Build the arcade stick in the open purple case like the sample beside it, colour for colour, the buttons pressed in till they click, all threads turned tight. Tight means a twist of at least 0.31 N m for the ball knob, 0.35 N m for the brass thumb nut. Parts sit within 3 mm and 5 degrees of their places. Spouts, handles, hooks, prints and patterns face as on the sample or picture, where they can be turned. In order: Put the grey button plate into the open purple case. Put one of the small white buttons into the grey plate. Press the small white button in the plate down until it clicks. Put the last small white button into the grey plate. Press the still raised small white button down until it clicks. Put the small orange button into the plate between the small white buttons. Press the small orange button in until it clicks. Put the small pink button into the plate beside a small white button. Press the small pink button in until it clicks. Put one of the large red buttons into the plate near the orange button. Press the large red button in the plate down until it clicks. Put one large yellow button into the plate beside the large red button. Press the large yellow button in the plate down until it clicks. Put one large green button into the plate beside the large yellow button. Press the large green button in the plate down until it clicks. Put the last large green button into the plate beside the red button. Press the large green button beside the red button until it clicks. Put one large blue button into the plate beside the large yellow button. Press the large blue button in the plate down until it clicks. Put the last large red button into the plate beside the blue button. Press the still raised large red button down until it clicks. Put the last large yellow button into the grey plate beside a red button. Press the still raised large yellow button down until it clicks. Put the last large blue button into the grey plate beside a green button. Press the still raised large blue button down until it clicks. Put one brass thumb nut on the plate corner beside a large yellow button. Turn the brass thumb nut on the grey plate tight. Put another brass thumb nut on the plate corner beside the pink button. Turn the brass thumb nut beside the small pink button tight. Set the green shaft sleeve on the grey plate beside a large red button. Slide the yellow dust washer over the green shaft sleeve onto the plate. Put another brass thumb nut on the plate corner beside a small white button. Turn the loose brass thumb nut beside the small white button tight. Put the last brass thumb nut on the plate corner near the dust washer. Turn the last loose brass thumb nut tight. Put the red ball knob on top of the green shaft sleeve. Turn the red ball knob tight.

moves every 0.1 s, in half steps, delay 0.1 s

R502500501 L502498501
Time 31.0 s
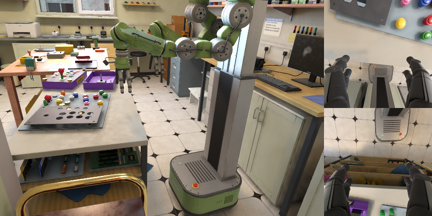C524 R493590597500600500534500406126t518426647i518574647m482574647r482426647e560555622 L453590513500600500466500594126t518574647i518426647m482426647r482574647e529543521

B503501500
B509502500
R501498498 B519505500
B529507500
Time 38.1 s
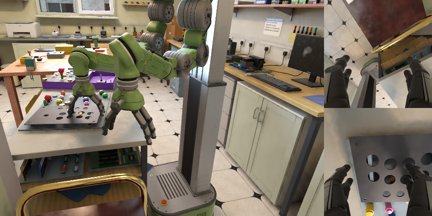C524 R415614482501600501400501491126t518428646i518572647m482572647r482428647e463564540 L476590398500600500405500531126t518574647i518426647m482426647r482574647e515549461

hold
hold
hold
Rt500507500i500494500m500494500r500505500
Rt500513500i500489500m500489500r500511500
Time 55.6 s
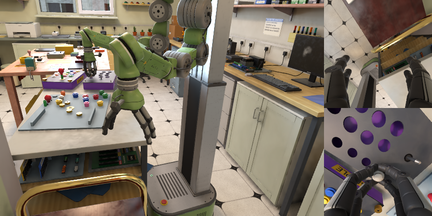C524 R383605611500600500568500427000t519495646i518506646m482505647r482494647e457552593 L476590399500600500405500531126t518574647i518426647m482426647r482574647e515549461

hold
hold
R502500501
hold
R503500499
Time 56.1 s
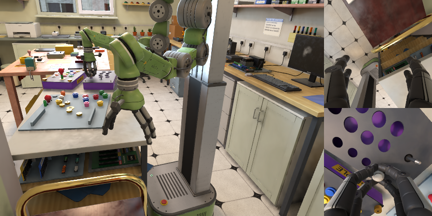C524 R383605611500600501568500427000t519495646i518506646m482505647r482494647e457553592 L476590399500600500405500531126t518574647i518426647m482426647r482574647e515549461

hold
hold
hold
R502500501
R502502501
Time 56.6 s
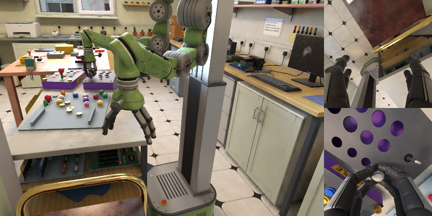C524 R383605611500600501568500427000t519495646i518506646m482505647r482494647e457553592 L476590399500600500405500531126t518574647i518426647m482426647r482574647e515549461

R502506501
R502508501m500485493
R502508501t500504497i500492496m500491495r500509496
R502506501t500496499i500502499m500502498r500498499
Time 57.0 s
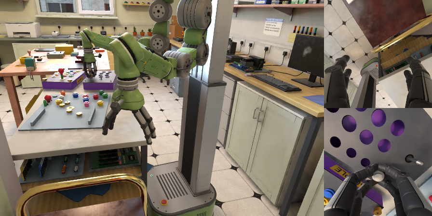C524 R383607611500600500568500427000t519495646i518506646m482505647r482494647e457553592 L476590399500600500405500531126t518574647i518426647m482426647r482574647e515549461

Rt500490500i500508500m500509500r500491500
Rt500491501i500509501m500509500r500490500
hold
Rm500505500
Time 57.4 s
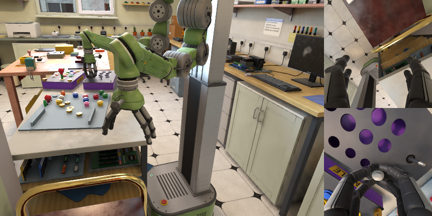C524 R383607611500600500568500427009t519487646i518512646m482511646r482488646e457554592 L476590399500600500405500531126t518574647i518426647m482426647r482574647e515549461

Rr500499500
Rt500499500m500501500
hold
R499494497t500499500
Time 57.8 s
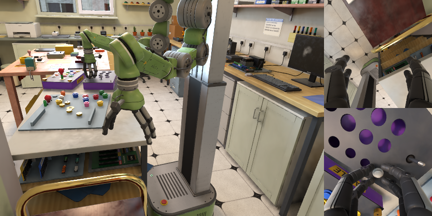C524 R383607611500600501568500427013t519485647i518515647m482516646r482484646e457554592 L476590398500600500405500531126t518574647i518426647m482426647r482574647e515549461

R496488494t500503500i500498500m500498500r500502500
R491486490t500505500i500495500m500496500r500505500
R488488488t500505500m500496500
R488492488t500505500i500495500m500496500r500505500
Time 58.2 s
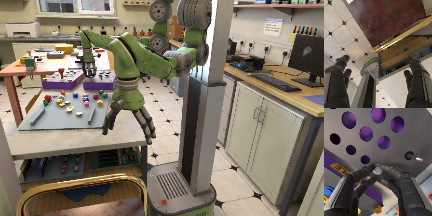C524 R381606609500600501568500427008t519488647i518512647m482514646r482487647e456553592 L476590399500600500405500531126t518574647i518426647m482426647r482574647e515549461

R493496491t500505500i500495500m500495500r500505500
R498500495t500505500i500499500r500505500
R501506498t500504500m500495500r500505500
R502514501m500495500r500504500
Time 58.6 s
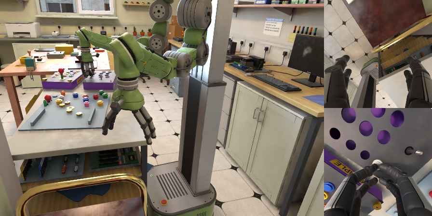C524 R379605607500600501568501427001t519493647i518510647m482509646r482492647e454552592 L476590398500600500405500531126t518574647i518426647m482426647r482574647e515549461

R502524501t500502499i500495498m500498499r500502499
R504532500498500499500t500505498i500489496m500494497r500507497
R505538498t500507496i500483493m500489494r500512494
R504544500t500509496i500482493m500488494r500513494
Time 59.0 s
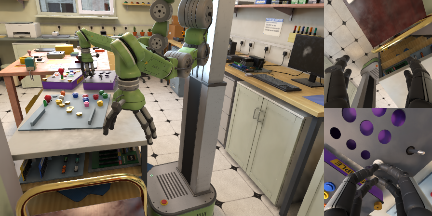C524 R379606608499600502568502427001t519495646i518512647m482507646r482494646e454552592 L477590398499600500405499531126t518574647i518426647m482426647r482574647e515549461

R504546500r500512494
R504548500
hold
hold
R504532500
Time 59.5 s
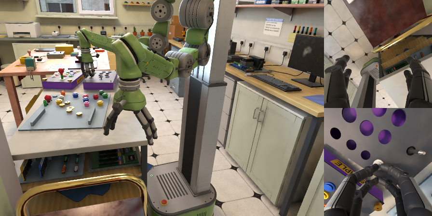C524 R379606608499600502568503427001t519495645i518512647m482506646r482495646e453553591 L477590398499600500405499531126t518574647i518426647m482426647r482574647e515549461

R502516494i500482493m500489495r500511494
R498498475494496498500t499504498i500488495m500494496r500505496
R490484448496490500500t499495500i500499498m500504499r500495499
R482478416497486503500t499486502i500509501m500511501r500488501
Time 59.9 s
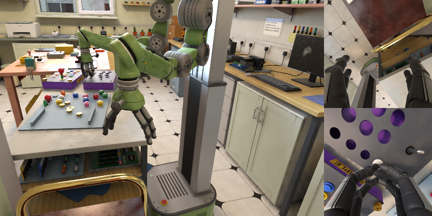C524 R379605604501600501570500428000t519496645i518508646m482506645r482494645e453552590 L476590399500600500405500531126t518574647i518426647m482426647r482574647e515549461

R478480395498482504500i500510501m500511502r500488502
R476492383499480502500 L507500499500500500500
R473502380498480499500t500497500e470486454 Le498502499
R468508382498480499500r500498500e466486453
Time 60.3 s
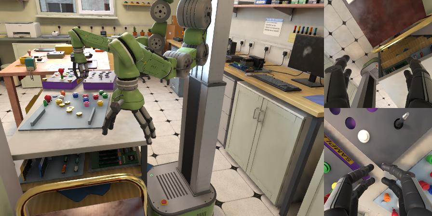C524 R374603586500600501577501437017t518483647i518516647m482516647r482484647e451551583 L476590398500600500405500531126t518574647i518426647m482426647r482574647e515549461

R468512382497478501500m500501500e465486450 L499498502
R470514383499478502500
R472510383499480502500
R474510393499482502500
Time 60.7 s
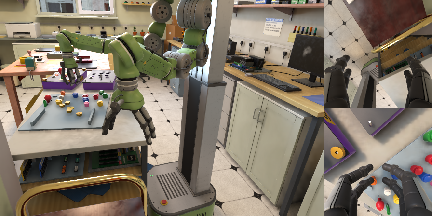C524 R367606558501600501587500451020t518482647i518518647m482518647r482482647e441547570 L476590398500600500405500531126t518574647i518426647m482426647r482574647e515549461

R478508408499484502500
R484510430497488501500
R488510451497492501500
R493508475
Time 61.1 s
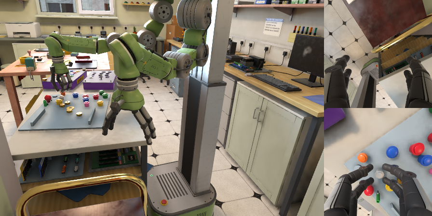C524 R363608541501600501591500459020t518482647i518518647m482518647r482482647e437544564 L476590398500600500405500531126t518574647i518426647m482426647r482574647e515549461

R497506492499498502500
hold
hold
hold
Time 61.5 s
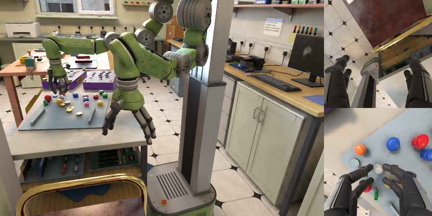C524 R362609538500600500592500461020t518482647i518518647m482518647r482482647e435543562 L476590398500600500405500531126t518574647i518426647m482426647r482574647e515549461

hold
hold
hold
R503498503
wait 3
R502508501
R502516501
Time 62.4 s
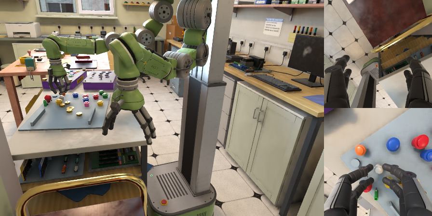C524 R362609538500600500592500461020t518482647i518518647m482518647r482482647e435543562 L476590398500600500405500531126t518574647i518426647m482426647r482574647e515549461

R502524501
R500528500
R503528499
R502520501t500503500i500497500m500497500r500503500
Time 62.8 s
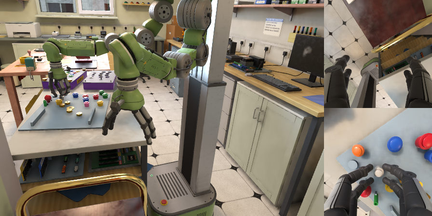C524 R362614538500600500592500461020t518482647i518518647m482518647r482482647e435545562 L476590398500600500405500531126t518574647i518426647m482426647r482574647e515549461

R502514501t500505500i500495500m500494500r500505500
R502508501t500505500i500495500r500505500
Rt500505500i500495500m500494500r500506500
R503500503t500505500i500495500m500494500r500506500
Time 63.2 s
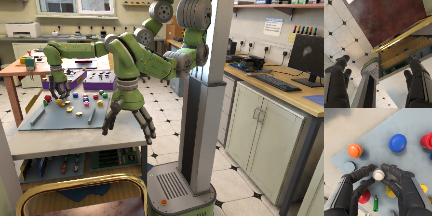C524 R362618537500600500592500461012t518486647i518514647m482514647r482485647e435546561 L476590398500600500405500531126t518574647i518426647m482426647r482574647e515549461

Rt500505500i500495500m500494500r500506500
Rt500505500i500494500m500494500r500506500
Rt500505500i500494500m500495500r500506500
R502498501t500503499i500496498m500496498r500504498
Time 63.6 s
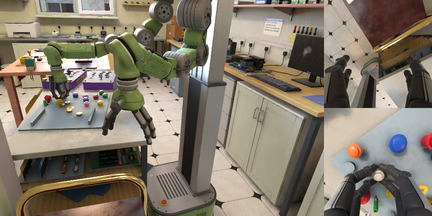C524 R362618537500600500592500461001t518492647i518509647m482508647r482492647e435546561 L476590398500600500405500531126t518574647i518426647m482426647r482574647e515549461

R501496503t500505497i500492496m500491495r500508496
R503484508t500507496i500489494m500488494r500511494
R507470518500502500500
R512464542500506500500t500508497i500489495m500488495r500512495
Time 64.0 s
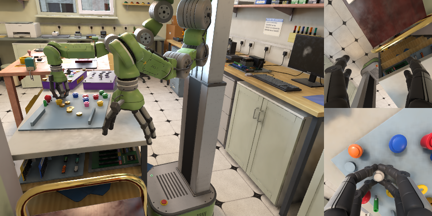C524 R362617538500600500592500461000t518494646i518506646m482506646r482494646e435546562 L476590398500600500405500531126t518574647i518426647m482426647r482574647e515549461

R518464571500512500500m500487494r500512494
R523468599500516500500t500508496i500488494m500486494r500513494
R527468620500518500500t500508496
R529470630501520498500i500487494
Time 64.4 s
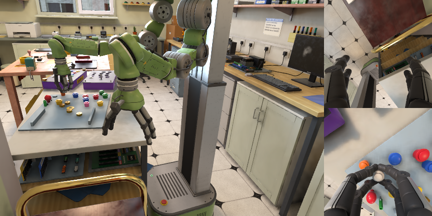C524 R364610550499600500589501454000t518495646i518506646m482505646r482494646e440548569 L476590398500600500405500531126t518574647i518426647m482426647r482574647e515549461

R529472634501522498500
R531476635501522498500
R531480635501522498500e525492554 Le498502499
R531486635501522498500
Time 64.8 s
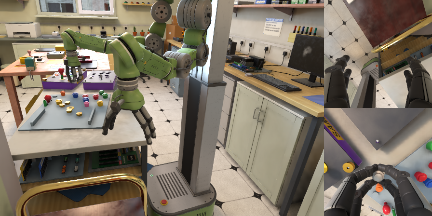C524 R371604581499600500580500440000t518495646i518506646m482505647r482494646e449550583 L476590398500600500405500531126t518574647i518426647m482426647r482574647e515549461

R530492637501522498500
R532498638501522498500
R529498634502522501500
R529504619502520501500
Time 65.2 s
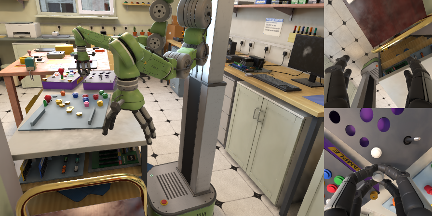C524 R376602605500600499571500430000t518495646i518506646m482505647r482494646e451549591 L476590398500600500405500531126t518574647i518426647m482426647r482574647e515549461

R526506602503516499500
R519506578501512498500
R514508558500510500500
R508510532
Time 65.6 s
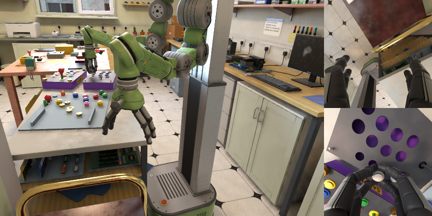C524 R380603627500600500562500422000t518495646i518506646m482505647r482494646e452549600 L476590399500600500405500531126t518574647i518426647m482426647r482574647e515549461

R504508511
R502504501
hold
R503498499502500501500
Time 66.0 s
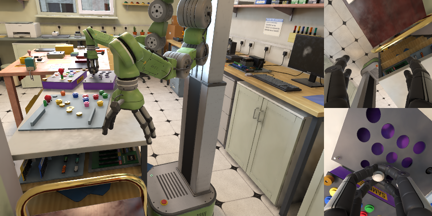C524 R381605631500600499560500420000t518495646i518506646m482505647r482494646e452550602 L476590399500600500405500531126t518574647i518426647m482426647r482574647e515549461

R503498499
hold
hold
hold
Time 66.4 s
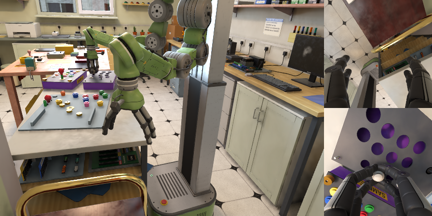C524 R381605631500600500560500420000t518495646i518506646m482505647r482494646e452550601 L476590399500600500405500531126t518574647i518426647m482426647r482574647e515549461

hold
hold
R503498499
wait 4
R500500500
R500506500
R502508501i500488494
R503508499t500504498i500493497m500492496r500508496
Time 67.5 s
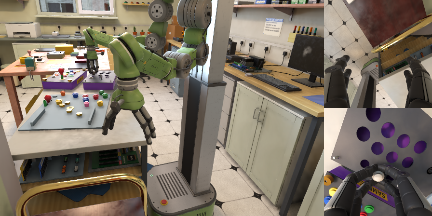C524 R381606631500600500560500420000t518495646i518506646m482505647r482494646e452551601 L476590399500600500405500531126t518574647i518426647m482426647r482574647e515549461

R503506499t500496500i500502499m500502499r500498499
R503504499t500491500i500509500m500509500r500491500
Rt500491500m500510500r500491500
hold
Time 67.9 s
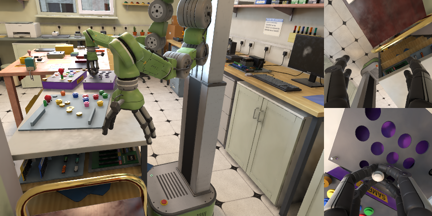C524 R381607631500600500560500420005t518489646i518510645m482509646r482490646e452551601 L476590399500600500405500531126t518574647i518426647m482426647r482574647e515549461

Ri500504501
hold
hold
R499492497
R495486496t500502500i500498500m500498500r500502500
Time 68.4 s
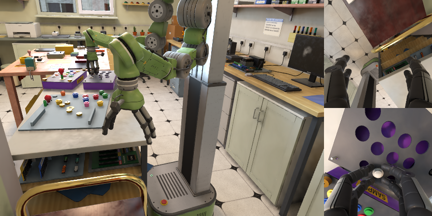C524 R381607630500600500560500420015t518484646i518515646m482516646r482485646e452551601 L476590399500600500405500531126t518574647i518426647m482426647r482574647e515549461

R491484492t500504500i500495500m500495500r500504500
R488490486
R488494488t500504500i500495500m500495500r500504500
R491496492t500504500i500495500m500495500r500504500
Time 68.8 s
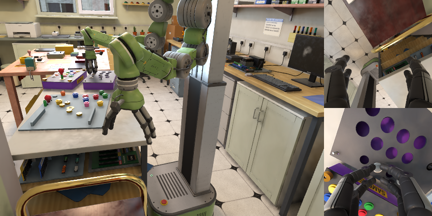C524 R379605628500600500560500420007t518488646i518511647m482512647r482488646e451550601 L476590399500600500405500531126t518574647i518426647m482426647r482574647e515549461

R497500497t500504500i500495500m500495500r500504500
R501506498t500504500i500495500m500495500r500504500
R502514501t500504500i500496500m500496500r500504500
R502522501t500504500m500497500r500504500
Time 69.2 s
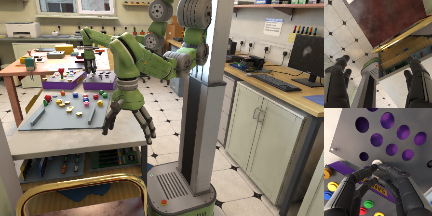C524 R378605627500600500560500420000t518493646i518508647m482507647r482492646e450550601 L476590398500600500405500531126t518574647i518426647m482426647r482574647e515549461

R504532502t500503499i500494498m500494498r500505498
R504538502t500507497i500488495m500489495r500510495
R504544502t500509495i500484493m500485492r500514493
R504548502m500486493
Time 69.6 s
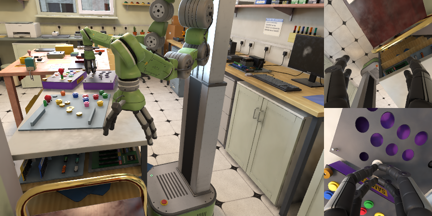C524 R378605627499600502560502420000t518493646i518508646m482505647r482494646e449550601 L477590398500600500405500531126t518574647i518426647m482426647r482574647e515549461

R504548502t500509496
hold
hold
R502530501
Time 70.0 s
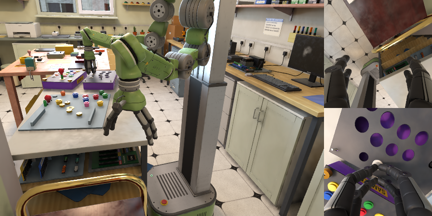C524 R378606627499600502560502420000t518493646i518508645m482505646r482494646e449550601 L477590398500600500405500531126t518574647i518426647m482426647r482574647e515549461

R502514496i500484495
R495496476496502500500t500505498i500490497m500493496r500507496
R488482447496506500500t500495500i500503500m500504499r500497499
R477476412497510501500t500489501i500512501m500512500r500489500
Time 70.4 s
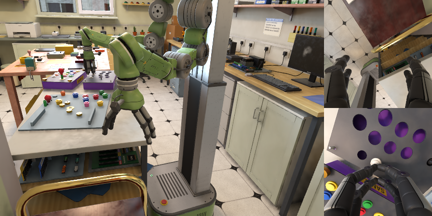C524 R376605623501600501559500419000t519493646i518505646m482506646r482493646e449550598 L476590399500600500405500531126t518574647i518426647m482426647r482574647e515550461

R472478388499514502500t500489501i500513501m500512501r500489501
R468488376499516502500i500510501m500510501
R467494373499516502500
R465498374499516502500
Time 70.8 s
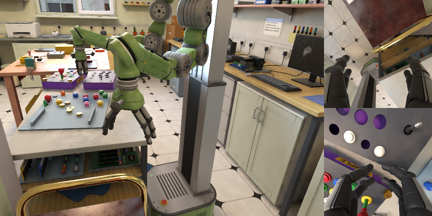C524 R370602602500600501551500414019t519482647i518517647m482517647r482483646e447550591 L476590398500600500405500531126t518574647i518426647m482426647r482574647e515549461

R465500374498516499500
R464506376498514499500e462486447
R465514378497514501500e464484447
R471520390499514502500
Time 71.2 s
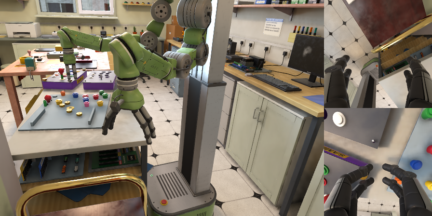C524 R363603576501600501541500409020t519482647i518518647m482518647r482482647e440548581 L476590398500600500405500531126t518574647i518426647m482426647r482574647e515549461

R477520405499512502500
R482518429499508502500
R486518451497506501500
R492514473497504501500
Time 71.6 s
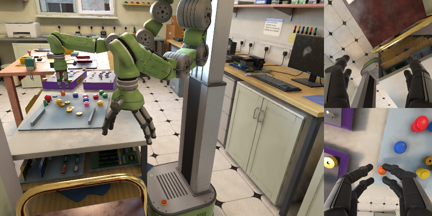C524 R358607557501600501534501406020t519482647i518518647m482518647r482482647e434546571 L476590398500600500405500531126t518574647i518426647m482426647r482574647e515550461

R498508490
hold
R503500503
hold
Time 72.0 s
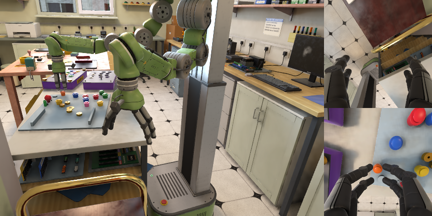C524 R357609555500600500533500406020t519482647i518518647m482518647r482482647e433546570 L476590398500600500405500531126t518574647i518426647m482426647r482574647e515550461

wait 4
R503500503
hold
hold
hold
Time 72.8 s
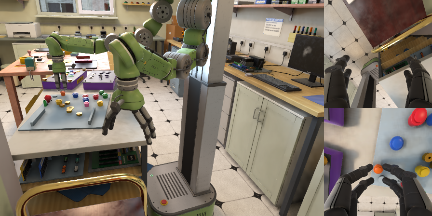C524 R357609555500600500533500406020t519482647i518518647m482518647r482482647e433546570 L476590398500600500405500531126t518574647i518426647m482426647r482574647e515550461

R502506501
R502516501
R502526501
R502528501
R504526502
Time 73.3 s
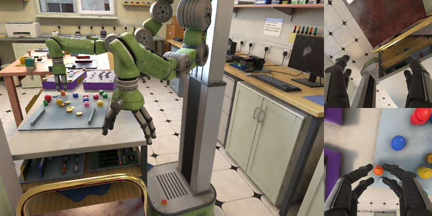C524 R357612555500600500533500406020t519482647i518518647m482518647r482482647e433547570 L476590398500600500405500531126t518574647i518426647m482426647r482574647e515550461

R502520501t500503500i500497500m500497500r500503500
R502514501t500506500i500495500m500495500r500505500
R502508501i500495500m500495500
Rt500506500i500495500m500495500r500505500
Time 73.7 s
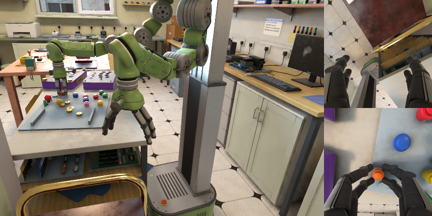C524 R357617555500600500533500406016t519484647i518516647m482516647r482484647e433548570 L476590398500600500405500531126t518574647i518426647m482426647r482574647e515550461

Rt500506500i500495500m500495500r500505500
Rt500505500i500495500m500495500r500505500
Rt500506500i500495500m500495500r500505500
Ri500495500m500494500r500505500
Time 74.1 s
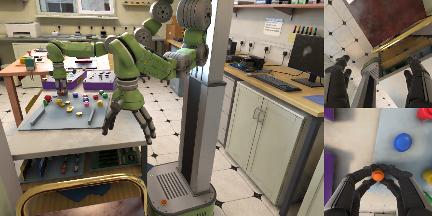C524 R357618555500600500533500406002t519492647i518510647m482510647r482491647e433548570 L476590398500600500405500531126t518574647i518426647m482426647r482574647e515550461

Rt500502499i500498499m500498499r500502499
R503498503t500506498i500492497m500492497r500508497
R505486509t500509496i500487494m500487494r500513494
R508474517500502500500t500511495i500485493m500485493r500514493
